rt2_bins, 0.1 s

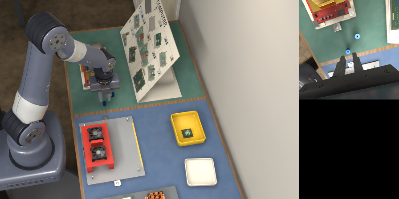R 357 186 881, 0 0 -100, 100 1 0, 22. Base. Camera 236 -845 2269, 17 57 -80, 98 -21 6

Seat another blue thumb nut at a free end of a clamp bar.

0 128 129 127 128 128 128 204 128 128 128
